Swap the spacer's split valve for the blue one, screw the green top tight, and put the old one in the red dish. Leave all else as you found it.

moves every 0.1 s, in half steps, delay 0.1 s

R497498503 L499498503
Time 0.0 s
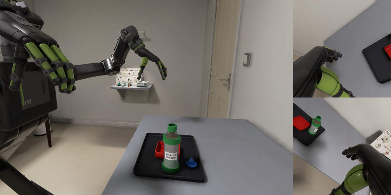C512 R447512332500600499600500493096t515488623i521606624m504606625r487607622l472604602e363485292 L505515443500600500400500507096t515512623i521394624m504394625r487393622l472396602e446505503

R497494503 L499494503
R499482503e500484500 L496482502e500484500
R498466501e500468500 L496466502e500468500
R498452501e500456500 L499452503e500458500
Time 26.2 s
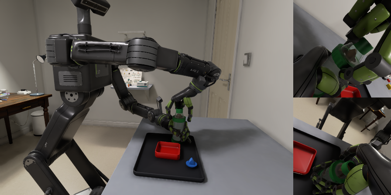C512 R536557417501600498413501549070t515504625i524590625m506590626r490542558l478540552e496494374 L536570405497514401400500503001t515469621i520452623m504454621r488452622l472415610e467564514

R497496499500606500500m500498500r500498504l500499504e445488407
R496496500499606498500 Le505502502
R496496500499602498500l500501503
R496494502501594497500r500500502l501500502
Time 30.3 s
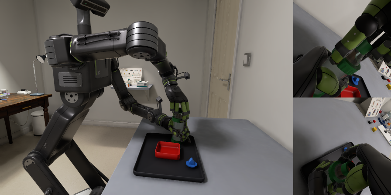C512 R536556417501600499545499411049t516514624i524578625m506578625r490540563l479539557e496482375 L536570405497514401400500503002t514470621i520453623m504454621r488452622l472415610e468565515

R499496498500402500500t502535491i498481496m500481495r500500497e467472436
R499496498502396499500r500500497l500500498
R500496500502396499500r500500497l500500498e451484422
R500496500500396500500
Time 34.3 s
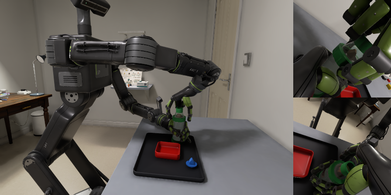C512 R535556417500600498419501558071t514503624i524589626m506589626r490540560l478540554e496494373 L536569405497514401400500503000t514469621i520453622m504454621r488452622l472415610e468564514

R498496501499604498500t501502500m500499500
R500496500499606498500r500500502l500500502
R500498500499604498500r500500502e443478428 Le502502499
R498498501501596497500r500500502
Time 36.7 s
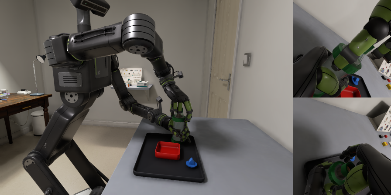C512 R536555417501600499551499414068t515505624i524588626m506588626r490541566l479539560e494480372 L536570405497515401400500503000t514469621i520453622m504454621r488452622l472415610e468564514

hold
hold
hold
hold
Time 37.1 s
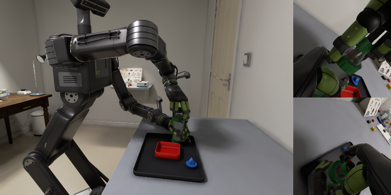C512 R536555417501600499535498406068t515505624i524588626m506588626r490541566l479539560e497483377 L536569405497514401400500503000t514469621i520453622m504454621r488452622l472415610e468564514

R498498501500500500500t500505500i500496500m500495500
hold
R497498499i500496500m500495500
Rt500504500i500496500m500495500
Rt500504500i500496500m500495500
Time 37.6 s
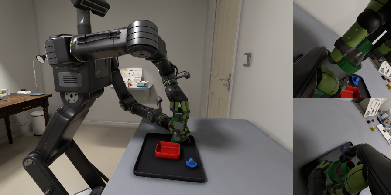C512 R536555417501600499534498406060t515510624i524585626m506584626r490541566l479539560e496483377 L536570405497514401400500503000t514469621i520453622m504454621r488452622l472415610e468564514

Rt500504500i500495500m500494500
Rt500504500i500495500m500494500
Rt500499500i500495500m500499500
Rt500506500i500497500m500496499
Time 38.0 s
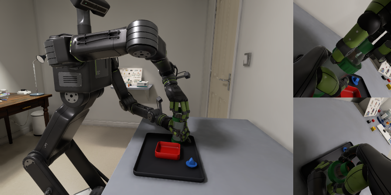C512 R536555417501600499534498406052t515512625i524579626m506578626r490541566l479539560e496483377 L536570405497514401400500503000t514469621i520453622m504454621r488452622l472415610e468564514

R498498501500494500500t501520497i499492499m500490497r500500498l500500498
R500498500500458500500t502533493i498486497m500485495r500500497e490480480
R500498500500418500500t502535491i498484497m500483495l501500497
R500496500500400500500t502536490i498482496m500481494r500500497
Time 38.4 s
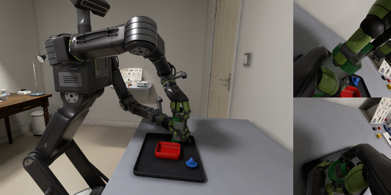C512 R536555417501600499554498416049t516514624i524578625m506577625r490541564l479539558e496481375 L537569405497514401400500503000t514469621i520453622m504454621r488452622l472415610e468564514

R499496498502396499500r500500497l501500498e455482422
R500496500502396499500m500482495l500500498
R500496500500396500500r500500497l500500498e446490426
R500498500500396500500e447488437
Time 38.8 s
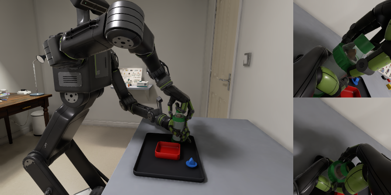C512 R535555417500600499598500479048t516514624i524577625m506577625r491540561l479540555e486477359 L536569405497515401400500503000t514469621i520453622m504454621r488452622l472415610e468564515

R500498500500400500500r499501497l500501498
R498498501500420500500e473482478
R499498503500444500500e488468499
R499500503500454500500r500501498l500501498e497460513
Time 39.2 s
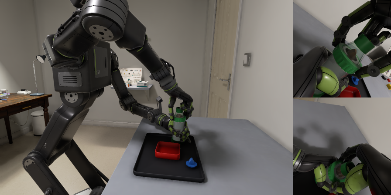C512 R535555417501600498588500548048t516514624i524578625m506577625r490541558l479541553e477472349 L536570405497515401400500503000t514469621i520453622m504454621r488452622l472415610e468564514

R497500504501454502500
R498498501501456502500
R500498500500460500500e501518493
R498498501497460499500
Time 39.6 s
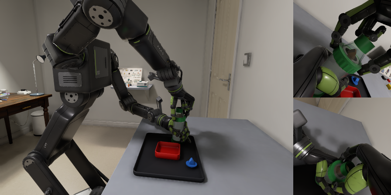C512 R535555417501600499571500571048t516514624i524578625m506577625r490542556l478541551e477466352 L536569405497514401400500503000t514469621i520453622m504454621r488452622l472415610e468564514

R496498500500460500500e493570470
R496498500501460502500
R497498499498458501500
R498498501498444501500t500535491r500501500
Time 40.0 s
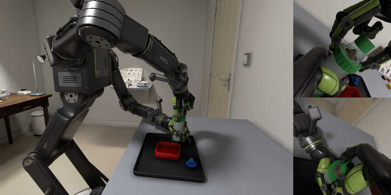C512 R535555417500600499547501588048t516514624i524578625m506577625r490542556l478541551e476478346 L536570405497515401400500503000t514469621i520453622m504454621r488452622l472415610e468564514

R496498502500426500500
R496498502500412500500
R496498502500402500500e551532555
R498498501500396500500
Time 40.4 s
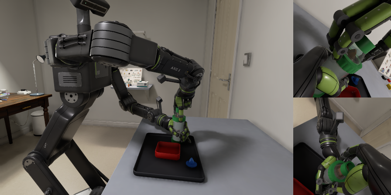C512 R535555417501600499492501600048t515514624i524578625m506577625r490543556l478541551e480490349 L536570405497515401400500503000t514469621i520453622m504454621r488452622l472415610e467564514

R498498501500394500500
R496498502498396501500e554506591
R496498502497396499500
R496498502499394498500
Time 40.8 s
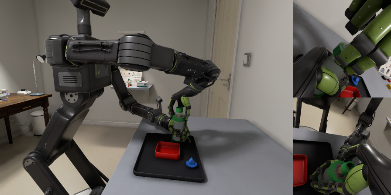C512 R535555417501600499417501556048t515514624i524578625m506577625r490543556l478541551e495493371 L536570405497515401400500503000t514469621i520453622m504454621r488452622l472415610e467564514

R496498500500396500500e532496583
R496498502498416501500
R498498501498456501500
R497496499
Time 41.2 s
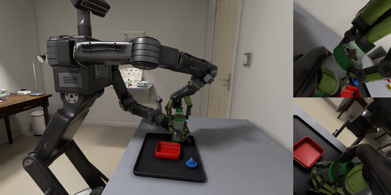C512 R535555417500600499400500501048t514514624i524577625m506577625r490543556l478541551e499493383 L536570405497514401400500503000t514469621i520453622m504454621r488452622l472415610e467565514

R497494499
R497490499
R498486501
R498488501
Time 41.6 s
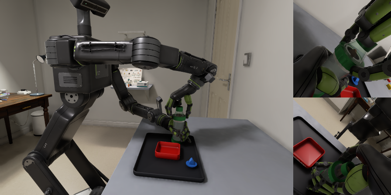C512 R535553417500600499400500501048t514514624i524577625m506577625r490543556l478541551e499492383 L536569405497515401400500503000t514469621i520453622m504454621r488452622l472415610e467565514

Rt504536491
hold
hold
R498476501
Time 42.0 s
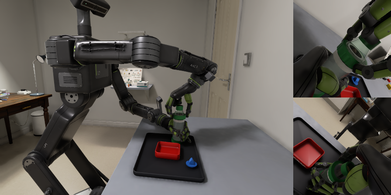C512 R535553417500600499400500501048t515514624i524578625m506577625r490543556l478541551e499492383 L536569405497515401400500503000t514469621i520453622m504454621r488452622l472415610e468565515

R496452502500502500500
R497430508500518500500e497462495
R499422521500540500500
R503432550502558499500
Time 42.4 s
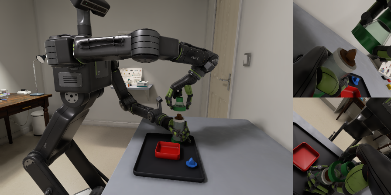C512 R535542418500600499401500511048t515514624i524578625m506577625r490543556l478541551e499487382 L536569405497515401400500503000t514469621i520453622m504454621r488452622l472415610e468565515

R505458579502570499500
R507496596500576500500e500502504
R508530597500574500500e503512505
R507556588502564499500e501526502
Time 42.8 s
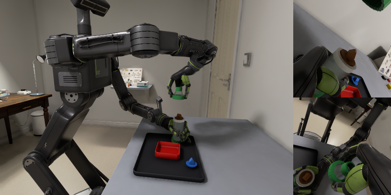C512 R537536435501600499420501560048t515514624i524578625m506577625r490543556l478541551e498484382 L536570405497515401400500503000t514469621i520453622m504454621r488452622l472415610e468564514

R505572579502552499500e505536509
R504586565502530499500e507546526
R503594555
R501600542
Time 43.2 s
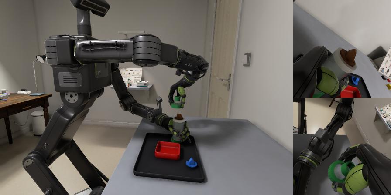C512 R539553451501600500442501581048t515514624i524578625m506577625r490543556l478541551e499490385 L536569405497514401400500503000t514469621i520453622m504454621r488452622l472415610e468564514

R500600531
R498598519e500558543
R498588510e494550537
R497564504e497538529
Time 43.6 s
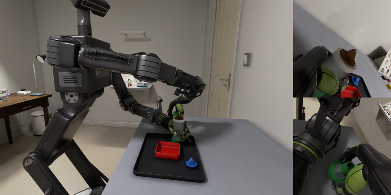C512 R540575457501600500442500581048t515514624i524578625m506577625r490543556l478541551e500504395 L536569405497514401400500503000t514469621i520453622m504454621r488452622l472415610e468565514

R496540502
R497516499 Lt501492499i500510496
R497504499
hold
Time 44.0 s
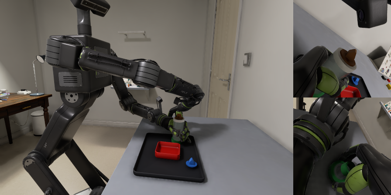C512 R540582458502600501441501581048t515514624i524577625m506577625r490543556l478541551e499510399 L536570405497514401400500503001t514469621i522452623m504454621r488452622l472415610e468564514

Lt501490498
R499500498500502500500t503528494i499487498m500486496
Rt501510499i500496500m500495499
Rt500499500i500501500m500501500
Rt500497500i499503500m500503500 Lt502491499r500501499
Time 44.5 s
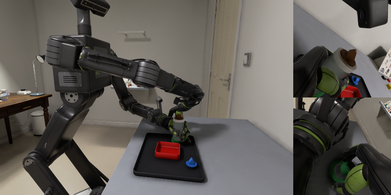C512 R540582458502600501442501582051t515513624i524579625m506578625r490543556l478541551e499510399 L536570405497515401400500503001t515469621i522452623m504454621r488452622l472415610e468564514

R497498499t500495500i499505500m500505500
R497480499t500490500i499512500m500511500r500499502l500500503
R497458499i500509500m500508500r500498506l500499503 Lt501491498r499499500
R497436499t500496500i500503500r500498506l501498506
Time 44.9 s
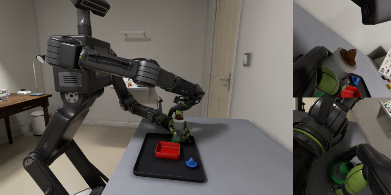C512 R540580458502600500442501582067t515505625i523588626m506586626r490542557l478541553e499509398 L536570405497514401400500503002t516469621i522452623m504454621r488453621l472415610e468564514

R497426499t500501500r500499502
R497434499t500503500m500499500r500500502l500500503
R497448499r500500502l500500502e503468494
R497470499l500500502
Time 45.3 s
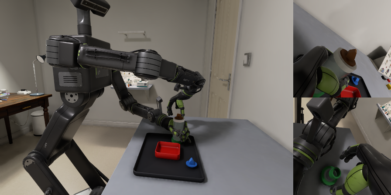C512 R539565458502600501442501582068t515505625i523588626m506588626r490540563l478540558e500500393 L536570405497514401400500503000t516468621i522452623m504454621r487452621l472415610e468564514

Rr500500502
Rr500500502
Rr500500502
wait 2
Lt502493499i498512495
R497498499
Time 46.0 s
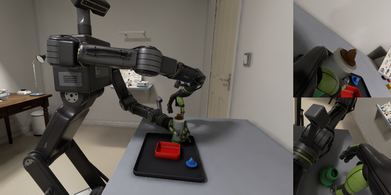C512 R540564458502600501442501582067t515506624i523588626m506588626r490540566l479539559e500499393 L536570405497514401400500503000t516468621i522452623m504454621r487452621l472415610e468564514

hold
Lt502490498
hold
hold
Ri500501500 Lt502491499i493513494
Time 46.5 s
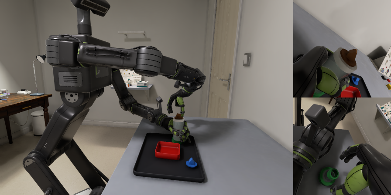C512 R539564457502600501442500582067t515506624i523588626m506588626r490540566l479539559e500499393 L536570405497514401400500503001t517469621i526452624m504454621r487452621l472415610e467564514

Rt500496500i498505500m500488496
Rt500489500i495512500m499466480
Rt500485499i494512499m500461462
Rt500487498i494511498m501472459
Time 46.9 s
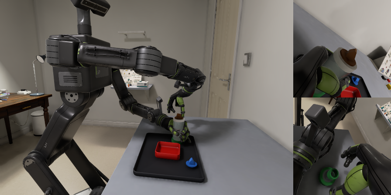C512 R539564457502600501442501582067t515498625i520597626m505562613r490540566l479539559e500499393 L536570405497514401400500503002t517470621i524451624m504454621r487452621l472415610e467564514

hold
hold
Rm500499494
Rm500500496 Lt503490498i495514493
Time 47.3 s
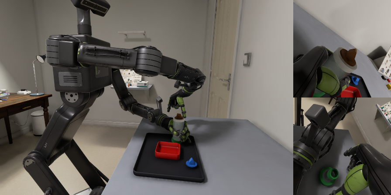C512 R539564457502600501442501582071t515488623i515605624m506543578r490540566l479539559e500499393 L536570405497514401400500503002t517470621i524451624m504454621r487452621l472415610e467564514

hold
hold
hold
R495490487500522500500t500514502i500493502 Lt501491498i497511495
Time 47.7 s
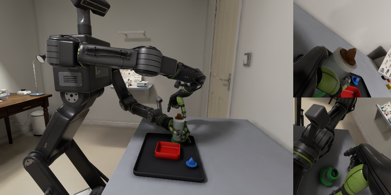C512 R539564457502600501442501582071t515488623i515605624m506543575r490540566l479539559e500499393 L536570405497514401400500503000t519469621i522453623m504454621r487452621l472415610e467564514

R494478471500546500500t500518502i500489502
R495470460499570498500t500516501i500487501e479458403
R495466455497586499500t500511500i500489500e466440400
R493468456500590500500t500512500i500490500e463426416
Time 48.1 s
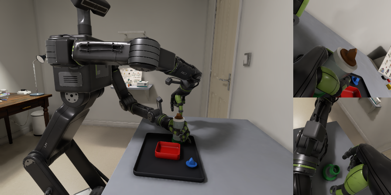C512 R539560451503600499479502598047t515506625i515592626m506543575r490540566l479539559e498494379 L536570405497514401400500503000t519469621i526453623m504454621r487452621l472415610e468564514

R494470463503588501500t500515500i500489500e464408444 Li494512495
R493476470501578502500t500512500i500489500
R496478479500568500500t500509500i500489500
R494482485500562500500t500501500i499489500
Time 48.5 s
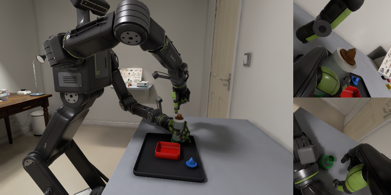C512 R538554442502600499540500592025t515521625i515578626m506543575r490540566l479539559e490474366 L536569405497514401400500503001t519469621i519452623m504454621r487452621l472415610e468565514

R495486487500546500500t500502500i500494500 Lt500492499i501512495
R499490489500528500500t500501499i500497499e489434557
R498494492501520502500t501510498i501491498m500500498r500500499l500500499e496476522
R498496492501518502500t500502499i500496499m500500499r499500500l500499500e496496497 Lt499491499
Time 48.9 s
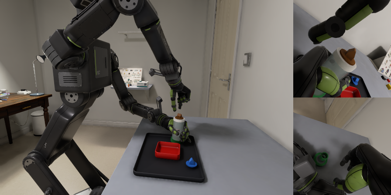C512 R537552439502600499565500576018t515524624i515570625m506543575r490540566l479539559e487452379 L536569405497514401400500503002t518470621i517451623m504454621r487452621l472415610e468564514

R496496493500518500500t501506499i501492499m500500498r500500499l500500499
R496494493499518498500t499496501i499504501m500500501r500500501l501500501
R501492493499518498500i499504501
R499494494500518500500 Lt499491498i502513494
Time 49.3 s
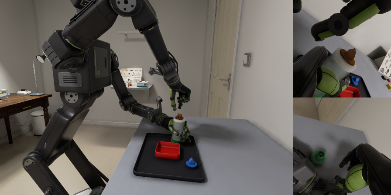C512 R537551437502600498576500565015t515526624i515568625m506543574r490540566l479539560e486455373 L536569405497515401400500503003t517470622i517451623m504454621r487452621l472415610e468564514

R497494495500518500500
R497494495500516500500
R496492493500518500500
R495486482500542500500e497522472 L498498501i498510496
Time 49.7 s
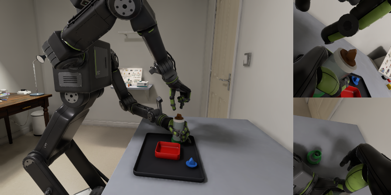C512 R537550436502600499584499555017t515524624i515569625m506543574r490540566l479539560e485457369 L536570405497515401400500503001t516469621i522453623m504454621r487452621l472415610e468564514

R494480467502574499500e499540462
R494476458502590499500e503528480
R493476456501594502500e507502510
R492478454501594502500e510486528
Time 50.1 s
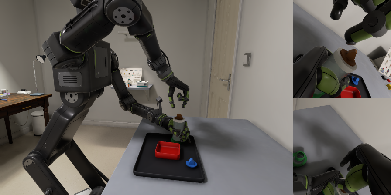C512 R536546428502600500600498504017t515524624i515569625m506543574r490540566l479539560e485462364 L536570405497515401400500503001t516469621i521451624m504454621r487452621l472415610e468564514

R491482453498592501500e512486532 Li499513494
R492492459498580501500e514494531
R492508468498564501500e516506528
R494510480498540501500e512508519
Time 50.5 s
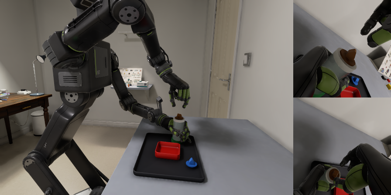C512 R535543419502600500583498444017t515524624i515569625m506543574r490540566l479539560e487460370 L536569405497514401400500503001t516469621i518452623m504454621r487452621l472415610e468564514

R496504493500516500500e505502509
Re502500504
hold
R499498503 Lt499492499
